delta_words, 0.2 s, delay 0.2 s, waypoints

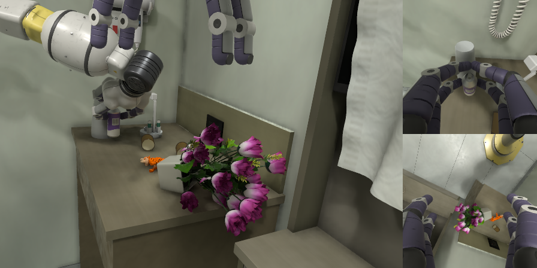R -53 4 473, 0 100 0, -83 0 56, 202, tips 29 -117 235, 29 116 235, -29 116 235, -29 -116 235. L -298 257 1073, -45 50 74, 86 1 51, 0, tips 29 13 227, 29 -7 224, -29 -32 234, -29 31 234. Camera 384, 3 29 96, 100 -9 0

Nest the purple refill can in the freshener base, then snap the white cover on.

R down 1 away 1t500500500i500500500m500500500r500500500 L right 28 up 63 away 31 tipaway 2 cw 2 tipleft 2 open 6t500507502i500492503m500520493r500480493
